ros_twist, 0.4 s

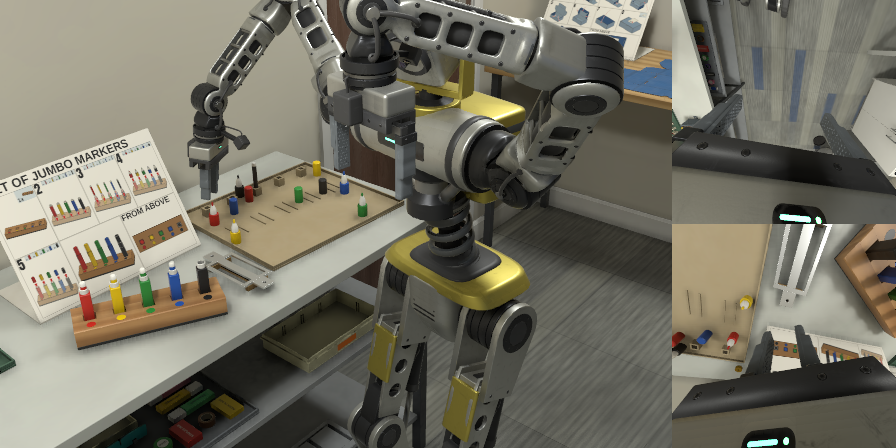R 239 -491 174, 11 -3 -99, 79 62 7, 30. L 389 259 516, 0 0 -100, 0 100 0, 110. Base. Camera 971 969 935, -52 -71 -47, -79 61 -4

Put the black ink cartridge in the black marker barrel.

right_twist: {linear: {x: -0.183, y: -0.160, z: 0.008}, angular: {x: 0.08, y: 0.06, z: -0.71}}
right_gripper: {position: 0.030}
left_twist: {linear: {x: 0.000, y: 0.000, z: 0.000}, angular: {x: 0.00, y: 0.00, z: 0.00}}
left_gripper: {position: 0.110}
cmd_vel: {linear: {x: 0.000, y: 0.000}, angular: {z: 0.000}}
